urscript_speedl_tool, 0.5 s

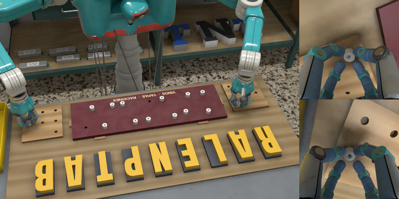R -460 1071 905, -1 100 1, 98 1 -20, 21, tips 0 -17 123, 18 0 123, 0 18 123, -17 0 123. L 356 1070 1004, 0 100 0, -84 0 -55, 21, tips 0 17 123, 18 0 123, 0 -18 123, -17 0 123. Base. Camera 1115, 0 73 69, 100 0 0

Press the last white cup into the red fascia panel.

speedl(in_tool([0.001, 0.000, 0.015, 0.00, 0.00, 0.00]), a=5) # right
rq_move(255) # right
set_thumb([0.000, 0.003, 0.001]) # right
set_index([-0.010, 0.000, 0.000]) # right
set_middle([0.000, 0.002, 0.001]) # right
set_ring([0.001, 0.000, -0.001]) # right
speedl(in_tool([-0.001, 0.001, 0.015, 0.00, 0.00, 0.00]), a=5) # left
rq_move(255) # left
set_thumb([0.000, -0.005, 0.000]) # left
set_index([-0.011, 0.000, 0.000]) # left
set_middle([0.000, 0.003, -0.001]) # left
set_ring([0.003, 0.000, -0.001]) # left
set_base([0.000, 0.000, 0.000])
